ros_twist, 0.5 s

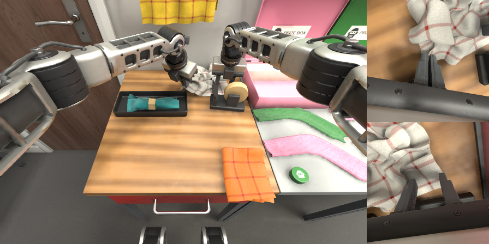R 629 -160 824, 9 -1 -100, -13 -99 0, 40. L 624 -7 843, 30 -21 -93, -57 -82 0, 3. Base. Head 0 52. Camera 115 0 1249, 62 0 -79, 0 -100 0

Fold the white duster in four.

right_twist: {linear: {x: 0.000, y: -0.001, z: -0.015}, angular: {x: 0.00, y: 0.00, z: 0.00}}
right_gripper: {position: 0.040}
left_twist: {linear: {x: 0.000, y: 0.000, z: 0.000}, angular: {x: 0.00, y: 0.00, z: 0.00}}
left_gripper: {position: 0.004}
cmd_vel: {linear: {x: 0.000, y: 0.000}, angular: {z: 0.000}}
head: {pan: 0.00, tilt: 0.00}
